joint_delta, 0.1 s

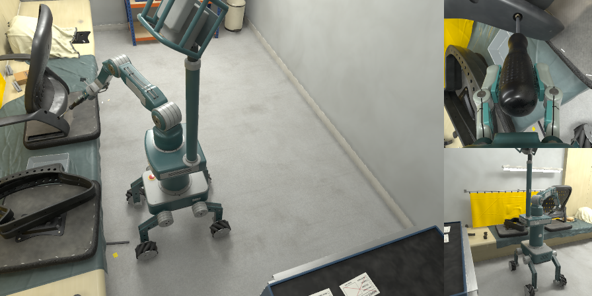R joints 63 70 70 82 46 107, 458 -553 333, 80 -1 -59, -49 -57 -65, 31. Base. Camera 192 1013 1569, -28 -59 -75, -94 33 9

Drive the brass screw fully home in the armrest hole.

R499502497497501786469 B500500500
